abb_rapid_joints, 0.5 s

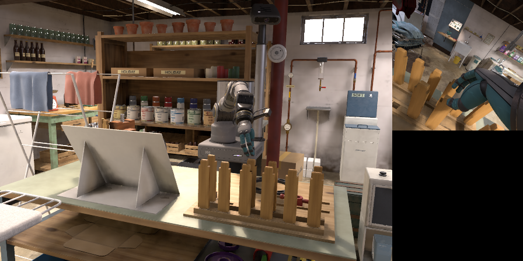R joints -32 57 -19 43 11 32 31, 696 288 212, 18 31 -94, 98 -7 16, 23, tips 12 22 105, 20 57 105, 5 57 105. Torso joints 584. Base. Camera 1742 509 461, -92 -36 -17, -37 93 1
MoveAbsJ [-32.0,57.1,-19.1,43.3,10.9,32.0,31.1], vmax, fine, tool0;
g_MoveTo 22.7;
Set_thumb [12.4,21.7,104.5];
Set_index [20.3,56.9,105.1];
Set_middle [5.4,57.0,104.8];
Set_torso [583.9];
Set_base [0.0,0.0,0.0];

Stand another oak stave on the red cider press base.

MoveAbsJ [-33.4,58.5,-20.5,46.7,10.4,27.8,33.8], vmax, fine, tool0;
g_MoveTo 10.2;
Set_thumb [12.5,29.5,104.6];
Set_index [20.3,50.3,105.1];
Set_middle [5.3,51.4,104.8];
Set_base [0.0,-0.2,0.0];
